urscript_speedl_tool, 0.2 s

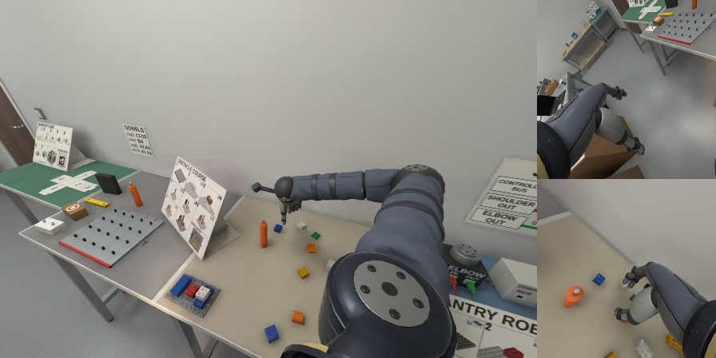R 68 530 603, 0 100 0, 29 0 96, 50, tips 15 15 124, 23 79 126, 6 79 125, -10 40 66, -22 39 59. L -510 291 -88, 0 100 0, 82 0 -57, 96, tips 15 12 123, 23 -106 124, 6 -106 125, -10 -40 67, -21 -39 60. Base. Head -56 31. Camera 690, 0 52 86, 100 0 0

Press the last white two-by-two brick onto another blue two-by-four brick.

speedl(in_tool([-0.102, 0.212, 0.135, -0.01, 0.03, 1.08]), a=5) # right
rq_move(123) # right
set_thumb([0.000, 0.000, 0.000]) # right
set_index([0.000, 0.000, 0.000]) # right
set_middle([0.000, 0.000, 0.000]) # right
set_ring([0.000, 0.000, 0.000]) # right
set_little([0.000, 0.000, 0.000]) # right
speedl(in_tool([0.000, 0.000, 0.000, 0.00, 0.00, 0.00]), a=5) # left
rq_move(0) # left
set_thumb([0.000, 0.000, 0.000]) # left
set_index([0.000, 0.000, 0.000]) # left
set_middle([0.000, 0.000, 0.000]) # left
set_ring([0.000, 0.000, 0.000]) # left
set_little([0.000, 0.000, 0.000]) # left
set_base([0.000, 0.000, 0.00])
set_head([0.00, 0.00])
